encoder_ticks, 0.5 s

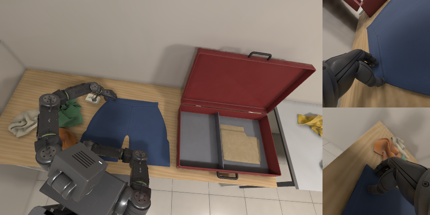R joints 42 -14 -98 95 41 -62 5, 153 266 793, 0 0 -100, -25 97 0, 41, tips 13 12 105, 18 66 105, 3 66 105, -10 67 102, -23 68 92. L joints 76 52 -105 66 132 -39 -67, 576 315 794, 1 0 -100, -57 82 0, 41, tips 13 -12 105, 18 -66 105, 3 -66 105, -10 -67 102, -23 -68 92. Torso joints 705. Base. Camera 122 -191 1965, 45 10 -89, 44 -89 12
2531,1890,933,3133,2516,1347,2109,41,13,12,105,18,66,105,3,66,105,-10,67,102,-23,68,92,2912,2644,849,2801,3546,1604,1285,41,13,-12,105,18,-66,105,3,-66,105,-10,-67,102,-23,-68,92,705,0,0,2048

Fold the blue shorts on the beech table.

2484,1906,966,3142,2492,1319,2066,0,16,49,93,17,44,101,3,52,102,-10,56,102,-23,57,92,2910,2632,847,2793,3545,1606,1290,0,15,-48,93,17,-44,101,4,-52,103,-10,-55,102,-23,-57,92,704,0,0,2048
